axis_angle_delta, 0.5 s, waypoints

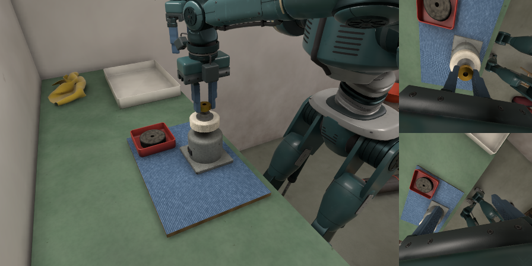R 406 -277 256, -1 0 -100, -70 -72 1, 110. L 455 -32 173, 0 0 -100, -100 0 0, 29. Base. Camera 702 500 489, -33 -76 -56, -91 42 -3

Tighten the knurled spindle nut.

right position: 0.0 0.0 0.0; rotation: -0.51 -0.08 -0.86 0.7
left position: 0.0 0.1 -0.1; rotation: 0.00 0.00 -1.00 35.0; gripper: 0.1
base: 0.0 0.0 0.0
